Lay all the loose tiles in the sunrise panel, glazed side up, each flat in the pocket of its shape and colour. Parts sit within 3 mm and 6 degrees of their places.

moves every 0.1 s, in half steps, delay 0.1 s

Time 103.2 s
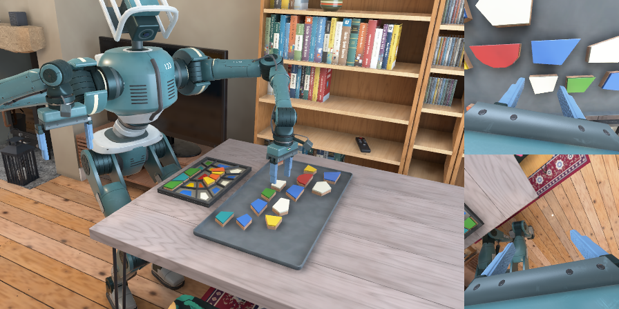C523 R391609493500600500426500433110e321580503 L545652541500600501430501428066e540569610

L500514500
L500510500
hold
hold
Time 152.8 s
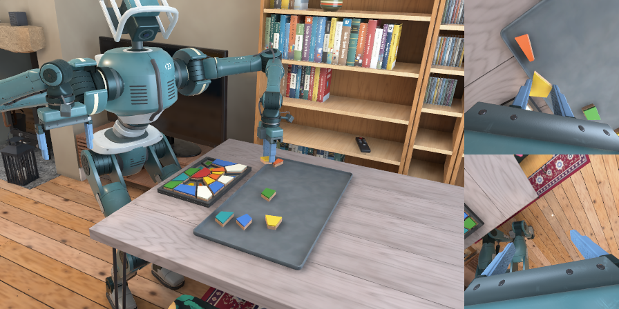C523 R391609493500600500426500433110e322580503 L534645571501600501526501404039e542568641

L376500497500566502500
L376500497502566502500
L376504499502564502500e498490418
L384508498500560502500e492492410
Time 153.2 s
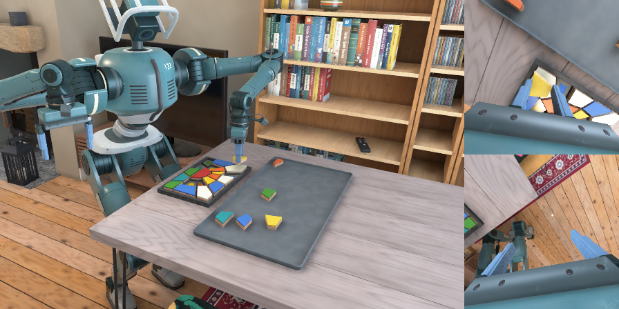C523 R391609493500600500426500433110e322580503 L507645570501600501477501403039e543567631

L412512498500546502500
L446512498500530502500
L474508498500514502500
hold
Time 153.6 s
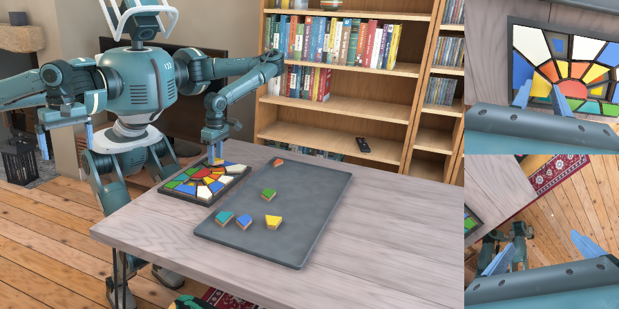C523 R391609493500600500426500433110e322580503 L488648569500600501445501417039e541567615

hold
hold
hold
L502512500498500500500
L502522502
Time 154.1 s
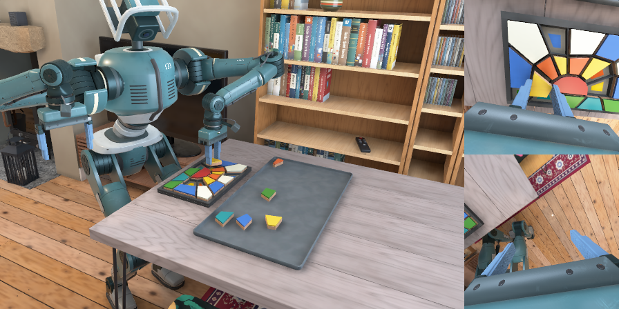C523 R391609493500600500426500433110e322580503 L487648569500600501443501418039e541567615

L500520502
L500514500
L500510500
L500506500500500500510
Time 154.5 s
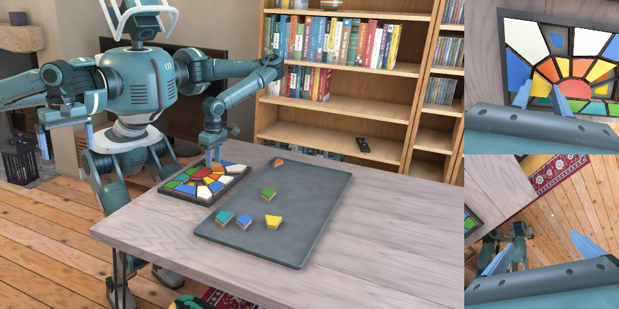C523 R391609493500600500426500433110e322580503 L487652569500600500443500418039e541570614

L500502500500500500506
hold
hold
hold
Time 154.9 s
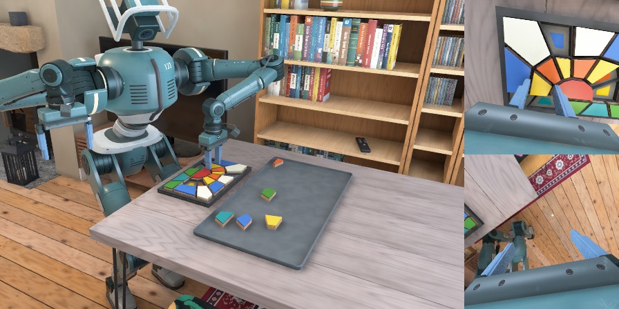C523 R391609493500600500426500433110e322580503 L487653570500600500443500418045e541570614

hold
L500486500
L504470500
L520460506500502500500
L544462512500504500515
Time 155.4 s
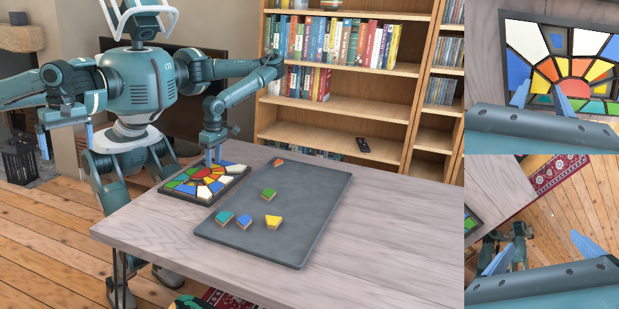C523 R391609493500600500426500433110e322580503 L488650569500600500443500418045e541568615

L578476522500504500500e504486588
L604492528500506500500e502496608
L616498532500508500500
L618500534502508500500
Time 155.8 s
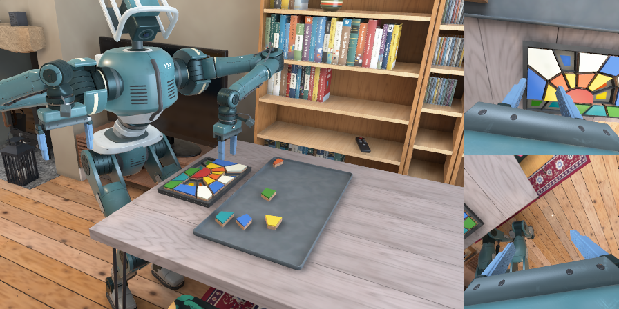C523 R391609493500600500426500433110e322580503 L503644574500600500440500420060e542566633

L618500534502508498500
L618500532500508498500
L618506530500508500500
L610512530500508500500e490510532
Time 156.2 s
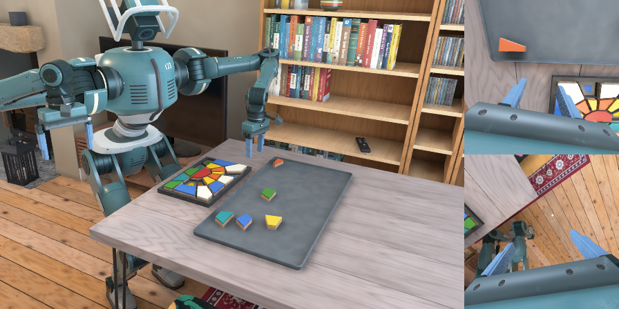C523 R391609493500600500426500433110e322580503 L528644581500600500436500423060e540569652

L584514524500508498500e494504516
L554512514
L524508506
hold
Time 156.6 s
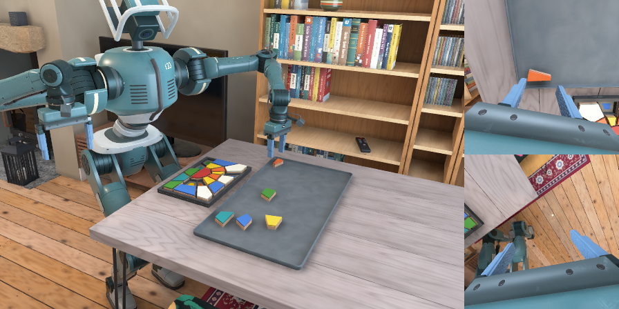C523 R391609493500600500426500433110e322580503 L547647586499600500432500426060e538571657

hold
L500500498
L500504498
L500518500
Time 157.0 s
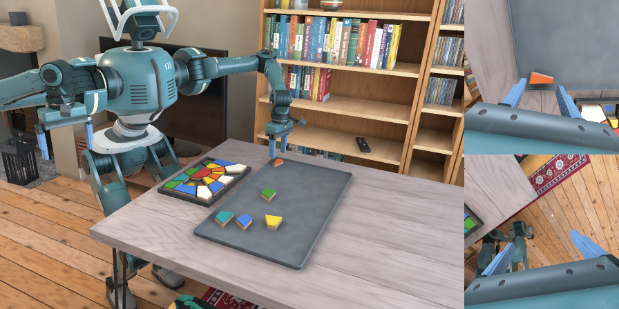C523 R391609493500600500426500433110e322580503 L548647586500600500432500427060e538571657

L500532500
L500532500
L500524500
L498514500
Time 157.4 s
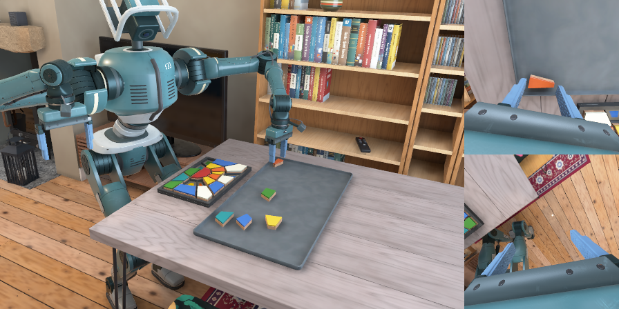C523 R391609493500600500426500433110e322580503 L548653586500600501432500427060e539572656

L500508500
L500504500
hold
hold
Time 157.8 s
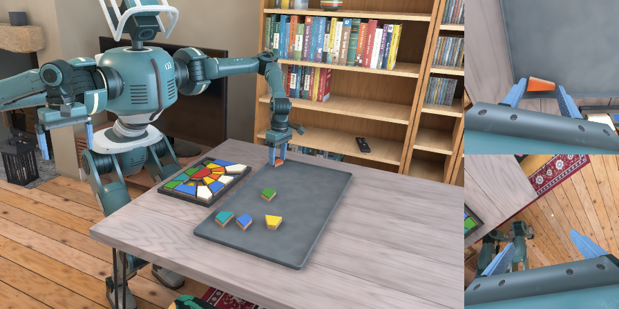C523 R391609493500600500426500433110e322580503 L548655586500600500432500427060e539573656

L500500500500500500484
hold
hold
hold
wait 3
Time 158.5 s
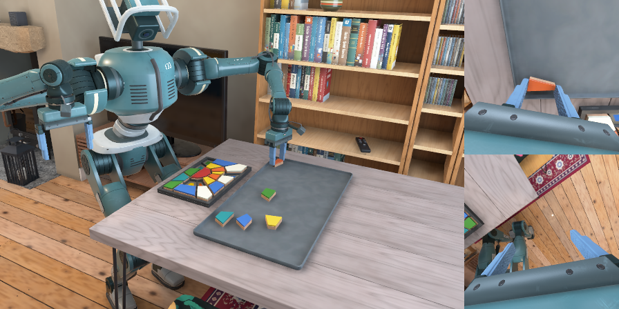C523 R391609493500600500426500433110e322580503 L548655586500600500432500427052e539573656

hold
hold
L500500500500500500490
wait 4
L500482500
L498466498500504500500
L484458488500516500500
L464462476500532500500
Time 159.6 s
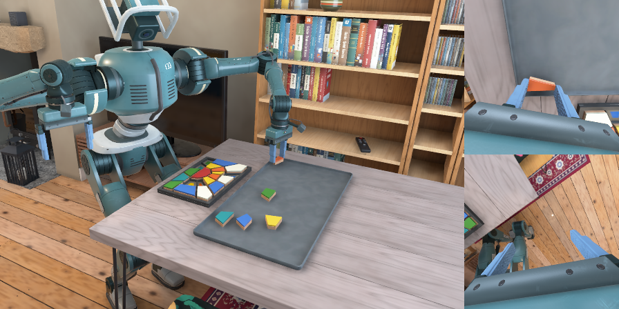C523 R391609493500600500426500433110e322580503 L548651586500600500431500427051e539572657

L438474458502558500500e510476464
L416488442502580500500
L406496436500590500500
L404500436500592500500
